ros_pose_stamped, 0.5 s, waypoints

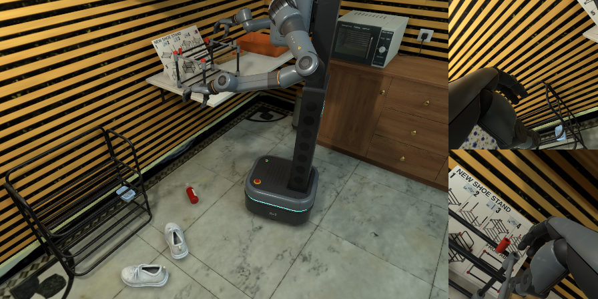R 549 -267 1066, 41 -8 -91, 88 -21 42, 46, tips 17 15 123, 26 78 124, 6 78 125, -15 78 121. L 398 417 955, 40 -1 -92, -92 1 -40, 60, tips 17 -9 124, 27 -85 125, 6 -85 125, -16 -85 121. Base. Camera -220 1557 1642, 31 -74 -60, -93 -37 -2
right_pose: {position: {x: 0.5485, y: -0.2667, z: 1.0657}, orientation: {x: 0.764, y: 0.608, z: 0.139, w: 0.165}}
right_gripper: {position: 0.0463}
right_thumb: {thumb_x: 0.0166, thumb_y: 0.0153, thumb_z: 0.1234}
right_index: {index_x: 0.0264, index_y: 0.0781, index_z: 0.1244}
right_middle: {middle_x: 0.0056, middle_y: 0.0781, middle_z: 0.1245}
right_ring: {ring_x: -0.0153, ring_y: 0.0777, ring_z: 0.1207}
left_pose: {position: {x: 0.3981, y: 0.4175, z: 0.9550}, orientation: {x: -0.689, y: 0.695, z: -0.149, w: 0.141}}
left_gripper: {position: 0.0596}
left_thumb: {thumb_x: 0.0170, thumb_y: -0.0086, thumb_z: 0.1239}
left_index: {index_x: 0.0270, index_y: -0.0847, index_z: 0.1251}
left_middle: {middle_x: 0.0056, middle_y: -0.0848, middle_z: 0.1249}
left_ring: {ring_x: -0.0160, ring_y: -0.0854, ring_z: 0.1212}
base: {forward: 0.0000, left: 0.0000, turn_left: 0.000}

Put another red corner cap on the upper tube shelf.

right_pose: {position: {x: 0.5583, y: -0.4375, z: 0.9844}, orientation: {x: 0.853, y: 0.511, z: 0.072, w: 0.083}}
right_gripper: {position: 0.0466}
right_thumb: {thumb_x: 0.0164, thumb_y: 0.0152, thumb_z: 0.1231}
right_index: {index_x: 0.0261, index_y: 0.0783, index_z: 0.1244}
right_middle: {middle_x: 0.0056, middle_y: 0.0782, middle_z: 0.1245}
right_ring: {ring_x: -0.0151, ring_y: 0.0779, ring_z: 0.1208}
left_pose: {position: {x: 0.3983, y: 0.4177, z: 0.9548}, orientation: {x: -0.689, y: 0.695, z: -0.149, w: 0.141}}
left_gripper: {position: 0.0600}
left_thumb: {thumb_x: 0.0171, thumb_y: -0.0084, thumb_z: 0.1239}
left_index: {index_x: 0.0271, index_y: -0.0849, index_z: 0.1251}
left_middle: {middle_x: 0.0056, middle_y: -0.0849, middle_z: 0.1250}
left_ring: {ring_x: -0.0161, ring_y: -0.0855, ring_z: 0.1212}
